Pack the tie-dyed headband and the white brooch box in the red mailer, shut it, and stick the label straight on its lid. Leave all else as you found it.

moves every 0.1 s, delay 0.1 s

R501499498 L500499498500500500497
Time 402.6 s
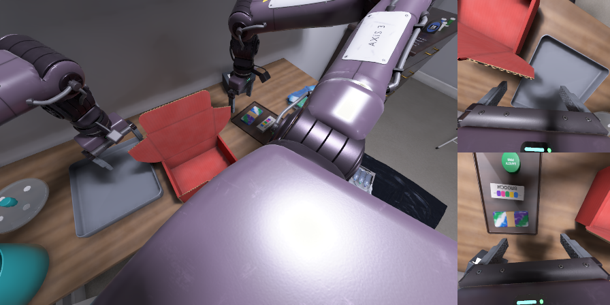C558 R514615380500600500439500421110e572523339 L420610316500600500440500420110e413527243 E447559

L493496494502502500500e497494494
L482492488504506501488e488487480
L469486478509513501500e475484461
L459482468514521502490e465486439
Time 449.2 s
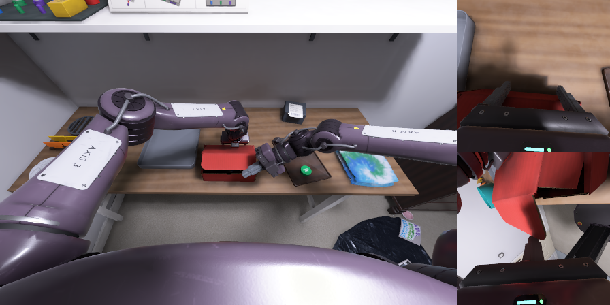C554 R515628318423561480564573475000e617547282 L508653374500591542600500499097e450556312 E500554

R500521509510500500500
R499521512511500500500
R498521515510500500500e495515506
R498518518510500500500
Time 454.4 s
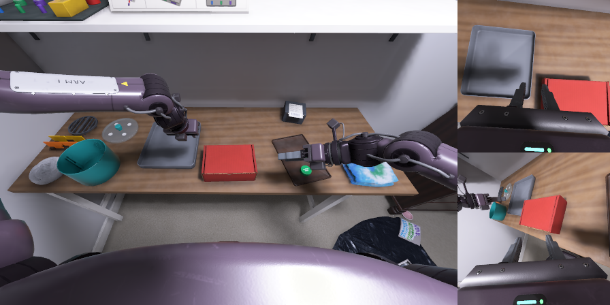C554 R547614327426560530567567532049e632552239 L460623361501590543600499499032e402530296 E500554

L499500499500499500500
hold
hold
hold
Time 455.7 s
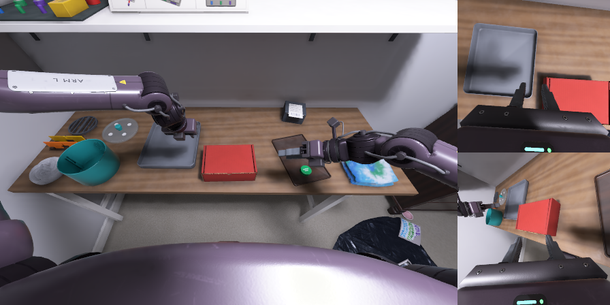C554 R550616332431563535571567521049e632552242 L459623361500591542600500499032e401530296 E500554

R529521555489535497500e494495536
R529520555492536498500e491496538
R530519555495537500500e489499539
R530519555498537502500e486503539
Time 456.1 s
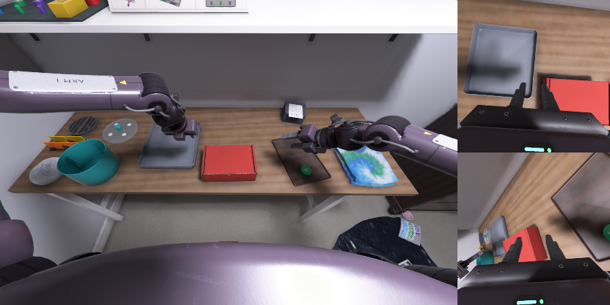C554 R563625356455573552572564473049e629551257 L459624361500591542600500499032e401530296 E500554

R530518556501537504500e484506539
R530518555504537506500e481511538
R530517555508536508500e478516537
R530517554510535509500e474522537
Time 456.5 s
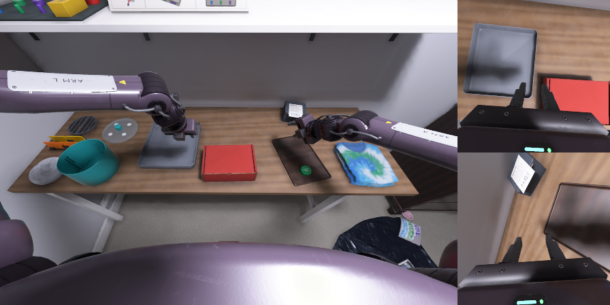C554 R576634381484571569542568440049e623553273 L459624361500591542600500499032e401530296 E500554

R530516554513534510500e470526536
R529515552515531511500e466530534
R522511539514523509500e469527527
R514507524510515506500
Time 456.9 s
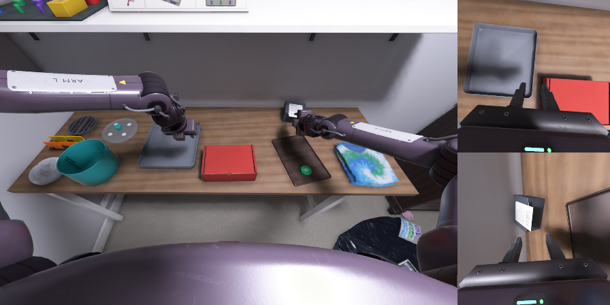C554 R589641405512557581500582442049e611563287 L459624361500591542600500499032e401530295 E500554

R507502511506508503500
hold
hold
hold
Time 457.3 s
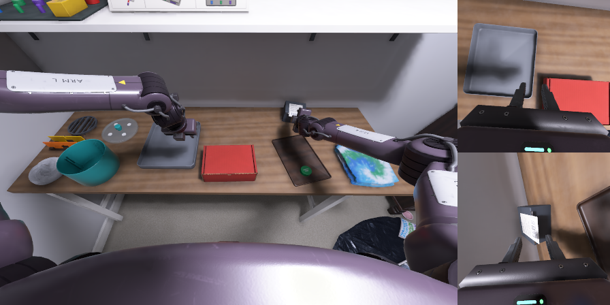C554 R593644411521550584487587451049e606568291 L459624360501591542600500499032e401530295 E500554

R503505509
R506511520
R507513523
R506511519
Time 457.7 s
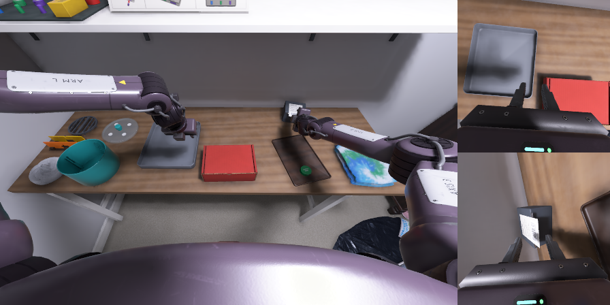C554 R594646415521550584487587452049e601571294 L459623361500591542600500499032e401530296 E500554

R503505510
R501500501
hold
R500498498500500500460
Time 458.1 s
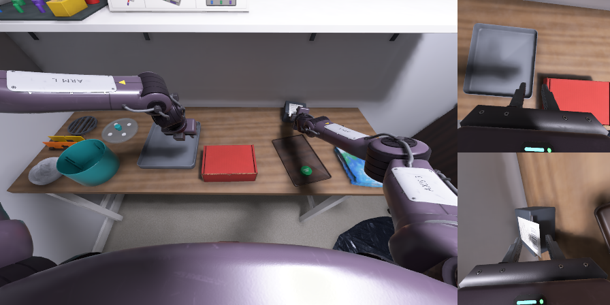C554 R597650422521550584488587451049e594575297 L459624360501591542600500499032e401530295 E500554

R499499498500500500460
R499499498500500500460
hold
hold
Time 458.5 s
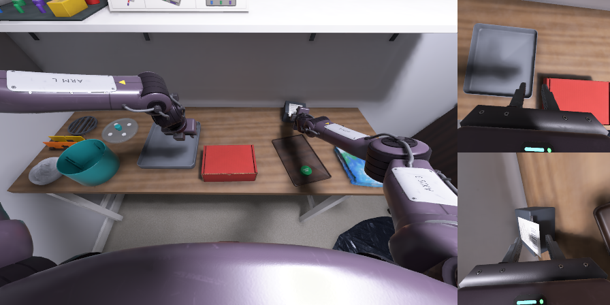C554 R597650422521550584487586451049e594575297 L459624361501591542600500499032e401530295 E500554

R499498499500500500462
R500498499
hold
hold
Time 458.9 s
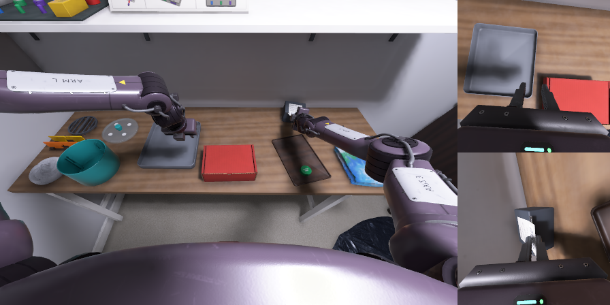C554 R597650422521550584487586451008e594575298 L459623361501591542600500499032e401530296 E500554

hold
hold
hold
R500490499
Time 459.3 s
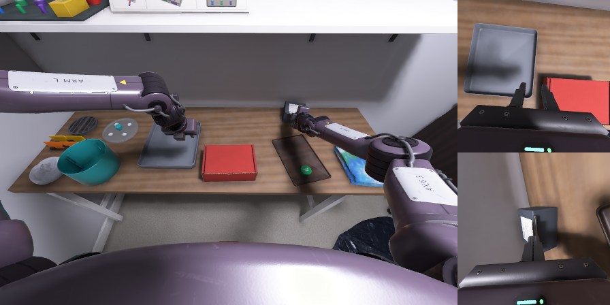C554 R597648422521549585488587453000e594575298 L459624361501591542600500499032e402530296 E500554

R500474499
R499458498
R497455494
R487457487500499500500e516476494
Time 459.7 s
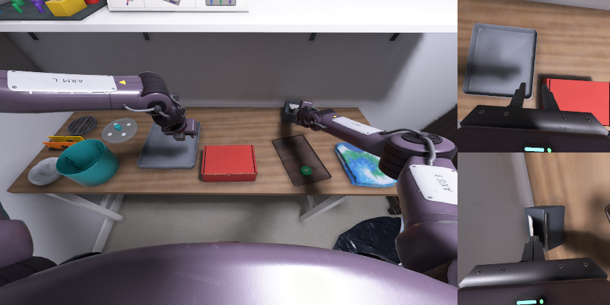C554 R597641421521550584487586451000e600569295 L459624360500591542600500499032e401530295 E500554

R475465479500498500500
R463480471500497500500
R455493465500496500500 L500501500499500500496
R452500462500496500500 L507504500497500500500
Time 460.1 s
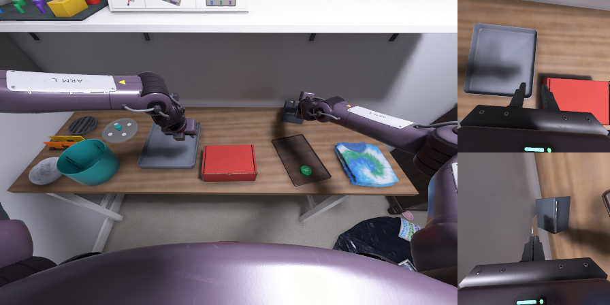C554 R589625415520550584488587451000e609560290 L459623361501591542600500499032e401530295 E500554

R452501461500497500500 L515507501494500500488
R452501461500497500500e501501499 L523512502491500500500e532503521
R452501461500496500500e498500502 L530516503488499500497
R452500461500496500500 L533518503487499500500
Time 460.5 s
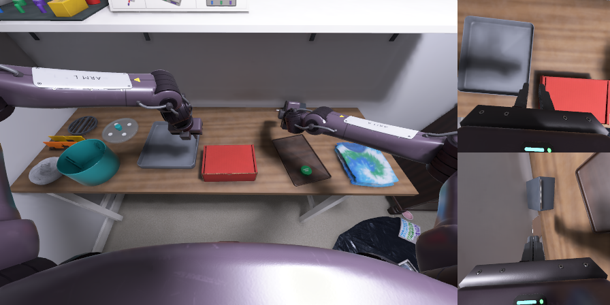C554 R566624397514550585491587451000e612560287 L466627362500594534600500499020e409530301 E500554

R452501461500496500500 L532517503488499500500
R451500461500496500500 L524512502491499500500
R451500460500496500500 L515507500494500500500
R451499460500496500500 L506503499497500500500
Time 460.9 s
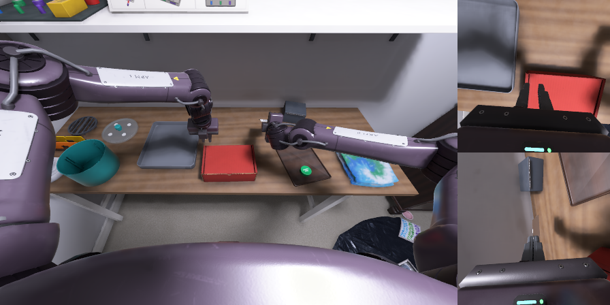C554 R545625380509550586494587450000e610562288 L479635363500599517600500501017e425535309 E500554

R451499461500497500500
R452499461500497500500
R452499462500496500500 L499499499
R454500462500496500500
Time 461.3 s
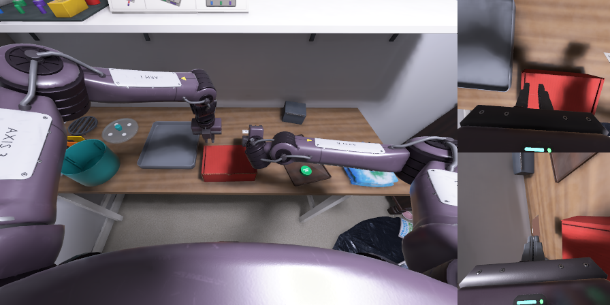C554 R524624363504550586497587450000e603570293 L481636363499599514600500501017e429536310 E500554

R456500464500497500500
R464499471500497500500
R474499479
R487499489501499500500
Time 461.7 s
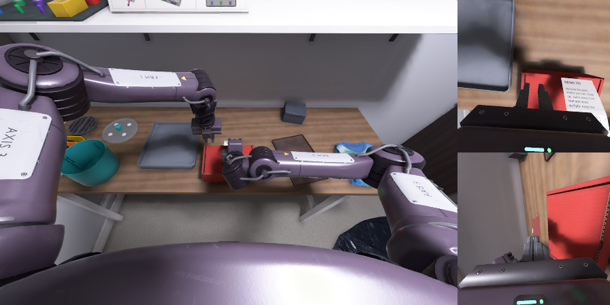C554 R505625349500550586500586450000e593580296 L481635363499599514600500501017e429536310 E500554

hold
hold
R501500499
hold
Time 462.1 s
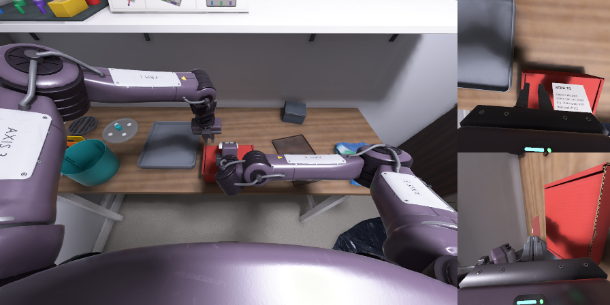C554 R502624346499550587500587450000e590581297 L481635363499599514600500501017e429536310 E500554

hold
hold
L500499498
hold
hold
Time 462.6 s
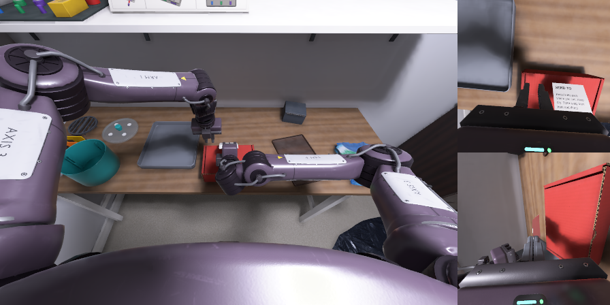C554 R502625346499550587500587450000e590581297 L481635363499599514600500501017e429536310 E500554

hold
R500511496
R501522494 L502500499
R501522493 L513503499
R500518492 L526507499
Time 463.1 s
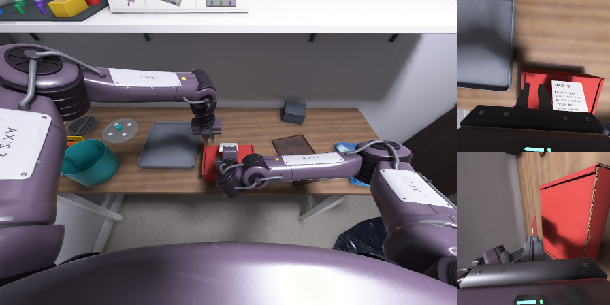C554 R502629345499550587500587450000e588578299 L481635363499599514600500501017e429537310 E500554

R501515492 L534509499
R501514492 L536510499500500500500
R500514493 L534512498
R499513494 L528514499
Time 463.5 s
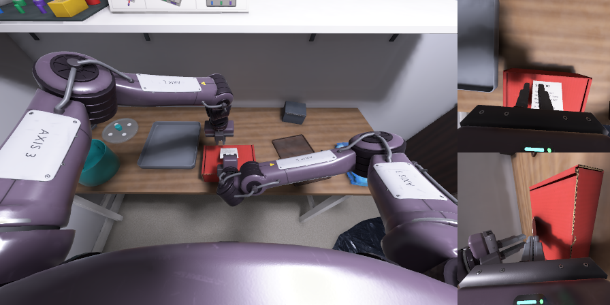C554 R502637342499550587500587450000e585575302 L494640363499599514600500501017e440541312 E500554

R499512495 L516516499
R499512495 L505517499
R500507497 L499515499
L499511498
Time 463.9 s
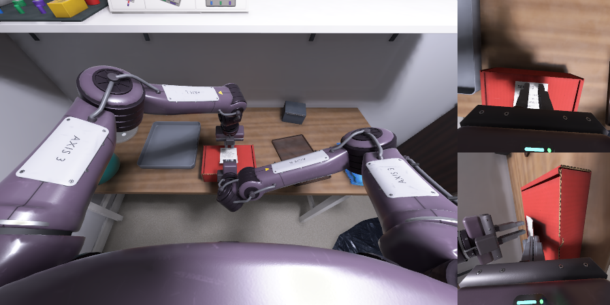C554 R502643340499550587500587450000e581574304 L502647363499599514600500501017e449546313 E500554

R499499499499500500500 L500506499
L500504499
R500500498
hold
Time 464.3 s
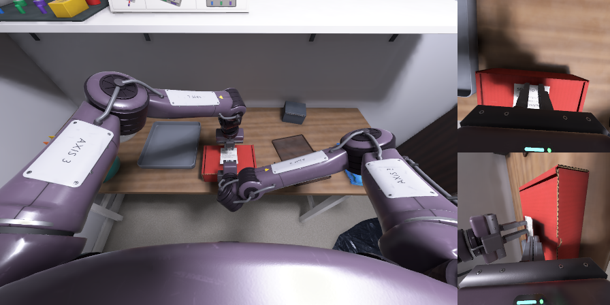C554 R502643341499550586500586450000e581575304 L502650364499599514600500501017e450548313 E500554

hold
hold
R500499499500500500515
hold
hold
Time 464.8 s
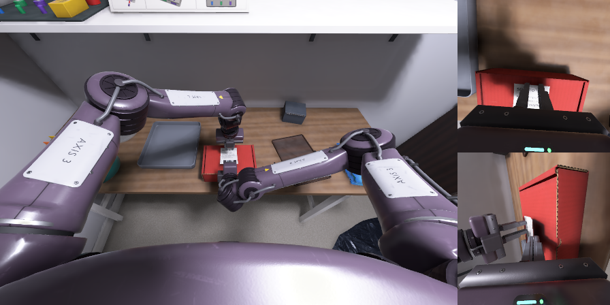C554 R502643341499550586500586450000e581575304 L502650364500599514600500501017e450548313 E500554

hold
hold
hold
R500499495
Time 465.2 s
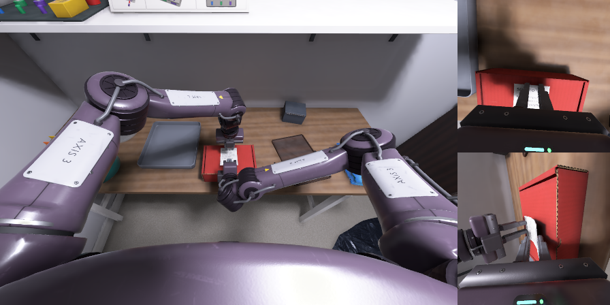C554 R502643340499550586500586450015e581575304 L502650364500599514600500501017e450548313 E500554

R500498487
R503496481500500500505
R509493479501501500500
R521490483501503500524e517501492
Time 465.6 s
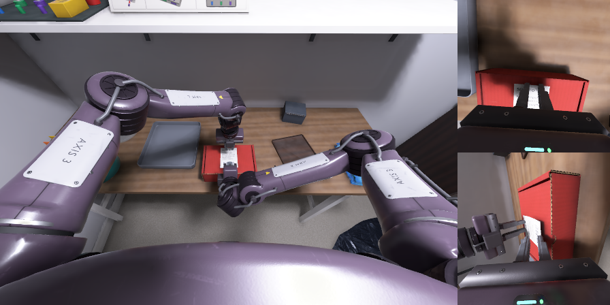C554 R503643336499550586500586450015e582576304 L502650364500599514600500501017e450548313 E500554

R538486490500505500500e533495487 L500502499
R549483495500506500540e541486484 L500499496
R551482496500507500529e541480482 L500493491
R544485495500506499524 L499494485
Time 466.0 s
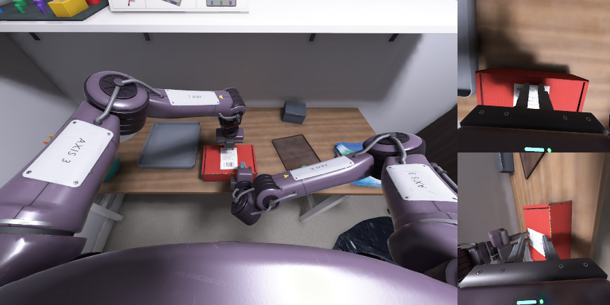C554 R518637330504550586497587450042e594572298 L502649363500599514600500501017e449548313 E500554

R533488495500505499500 L498503480
R520492496 L498508482
R508496498501502500500 L499506491
L499500494
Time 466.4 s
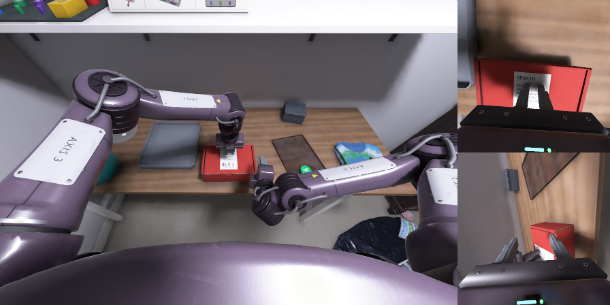C554 R533632329510550586494586450066e606566292 L502650357500599514600500501017e445547313 E500554

L499494491e498492499
R499500500e501502499 L499494487e496493500
Re499498501 L500502483
L500508484
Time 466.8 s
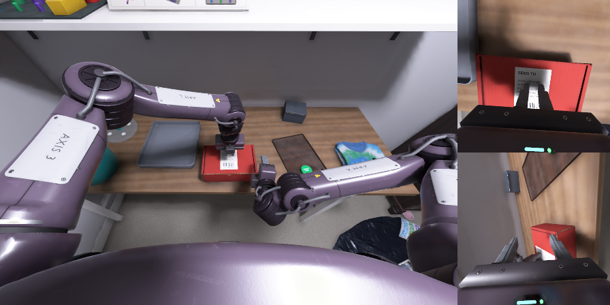C554 R533631328511550586493587450066e607566291 L502648353500599514600500501017e444544312 E500554

L498506492
L498500494
L499494490
L499494486
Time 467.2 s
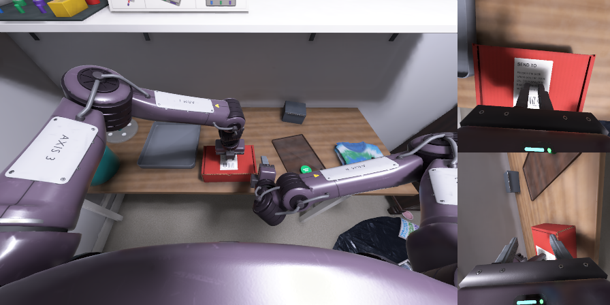C554 R533631329511550586493587451066e606565292 L502650349500599514600500501017e443545313 E500554

L499503482
L500508484
L500506492
hold
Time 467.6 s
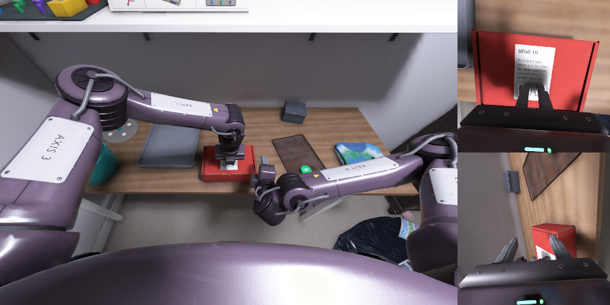C554 R533631329511550586493587451066e606565292 L503650343500599514600500501017e441545313 E500554

L499504497
hold
hold
R499499499 L498487497499500500513
L494470497499500500536
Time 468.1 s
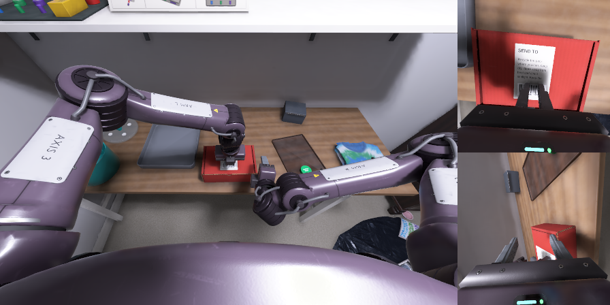C554 R533631329511550586493587451066e606565292 L503650343500599514600500501017e441545313 E500554

L479460500
L463461498500500500540
L452464498500500500540e456476486
L450468498500500500540e455478482
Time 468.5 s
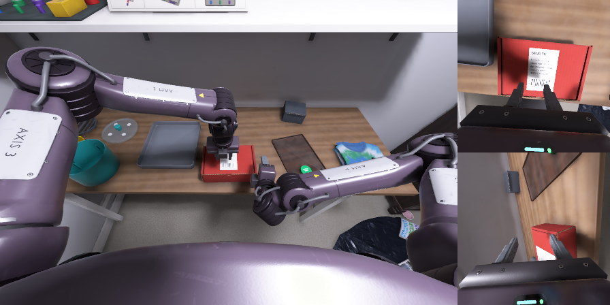C554 R533631329511550586493587451066e606566292 L494635342499599514600500501047e430537310 E500554

L458475499e464485483
L470483499e475491487
L485491499
hold
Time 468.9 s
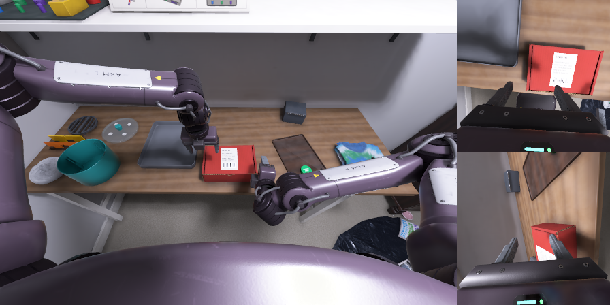C554 R533631329511550586493587451066e607565292 L476624342500599514600500501087e414529303 E500554

L500500499
L500499499500500500500
hold
R501499499499500500509
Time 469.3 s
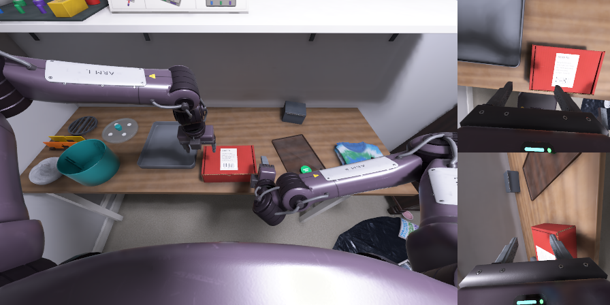C554 R533631329511550586493587451066e606565292 L475624342500599514600500501087e413529303 E500554

R511496504497502500500
R522493508496504500524
R525492509495504501500
R523492509495504501500
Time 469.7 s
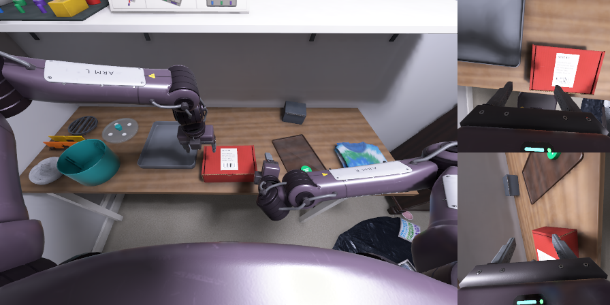C554 R538630331514553584492585447083e613566285 L475624342500599514600500501087e413529302 E500554

R522492508495504500500
R520493508496503500513 L499500499
R518493508497503500500e510518466
R515493507498503500500
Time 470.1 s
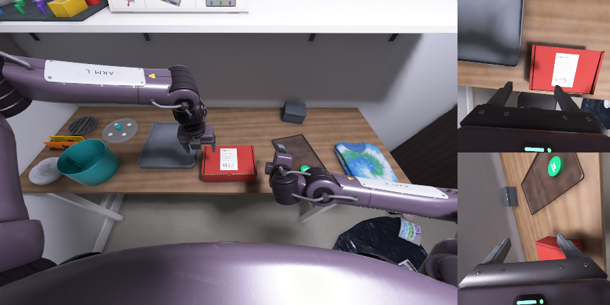C554 R548627335518560578487580441103e622574267 L475624342500599514600500501087e413529303 E500554

R514494506498502500500
R514493506498502500500
R515494506497503500507e488537473
R517493507497503500500e481540474
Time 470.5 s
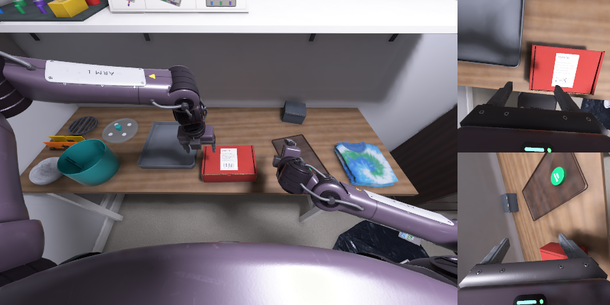C554 R555625338521564574485577438103e622585253 L475624342500599514600500501087e413529303 E500554

R518494506497503500500e479536476
R512496503498503499500e487520487
Re496506499
hold
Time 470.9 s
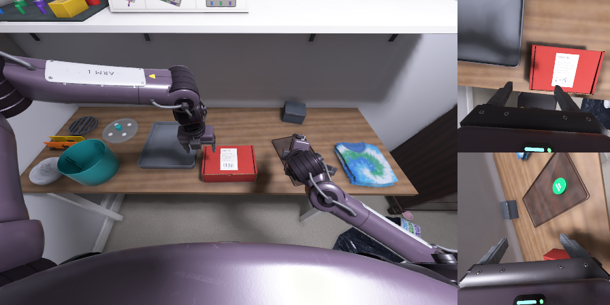C554 R562623340523567570482574435110e615598243 L475624342500599514600500501087e413529303 E500554

hold
hold
hold
hold
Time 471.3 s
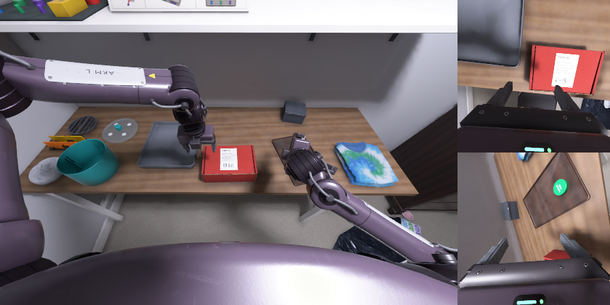C554 R562623341524567570482574435110e615598243 L475624342500599514600500501087e413529303 E500554

hold
hold
hold
hold
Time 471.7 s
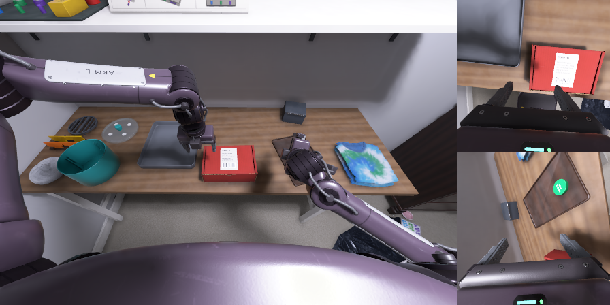C554 R562623341524567570482574435110e615598243 L475624342500599514600500501087e413529303 E500554

hold
hold
hold
hold
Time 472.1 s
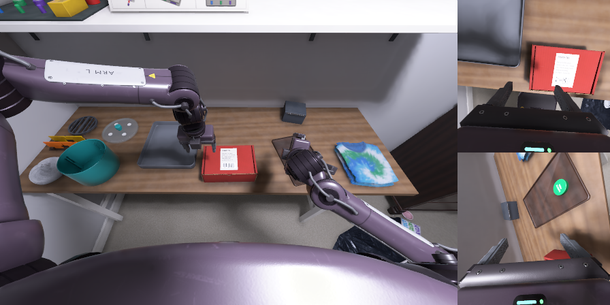C554 R562623341524567570482574435110e615598243 L475624342500599514600500501087e413529303 E500554

done
